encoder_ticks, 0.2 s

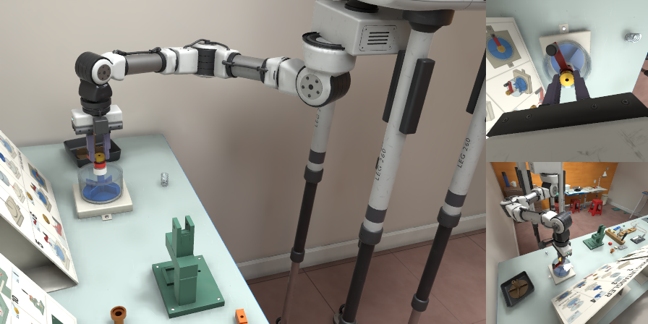R joints 61 84 -83 94 84 -97 115, 766 -136 138, 1 0 -100, -99 -12 -1, 24. Torso joints 630. Base. Camera 870 985 743, -36 -80 -48, -93 36 8
2744,3006,1104,3121,3008,942,3361,24,630,0,0,2048

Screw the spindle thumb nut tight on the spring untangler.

2745,2983,1117,3121,2989,933,3690,0,635,0,0,2048
